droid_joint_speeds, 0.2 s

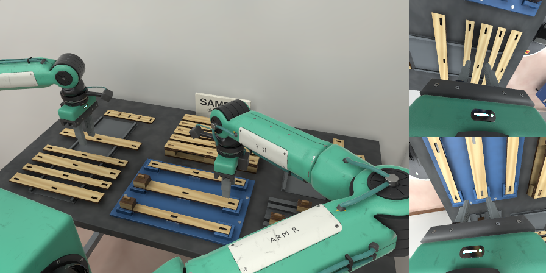R joints 107 48 -108 110 -82 81 -37, 548 -231 93, 0 0 -100, 99 11 0, 39. L joints 98 47 -91 111 96 -92 -20, 542 205 128, 0 0 -100, -99 -11 0, 34. Torso joints 548. Base. Camera -54 -440 731, 73 33 -60, 40 -91 -1

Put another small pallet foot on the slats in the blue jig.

[0.00, 0.47, -0.04, -0.06, -0.08, 0.08, -0.51, 0.65, -0.02, 0.00, -0.01, 0.00, -0.02, 0.02, 0.00, 0.69, 0.013, 0.000, 0.000, 0.00]
